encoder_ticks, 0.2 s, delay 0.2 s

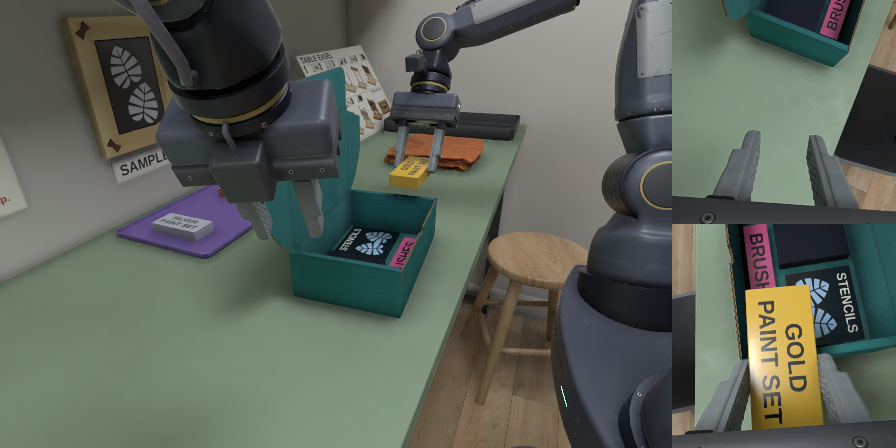R joints -1 9 -6 101 12 67 -92, 420 -192 129, 7 50 -87, 99 -13 0, 49. L joints 4 15 1 75 7 89 -82, 465 236 215, 3 -45 -89, -98 -19 7, 35. Torso joints 365. Base. Camera 318 533 371, 30 -85 -44, -95 -31 -4
2033,2145,1980,3199,2183,2816,1002,49,2096,2214,2057,2906,2126,3056,1117,35,365,0,0,2048

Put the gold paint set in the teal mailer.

1947,2217,2034,3184,2172,2748,1116,48,2080,2298,2080,2819,2133,3071,1084,35,365,0,0,2048
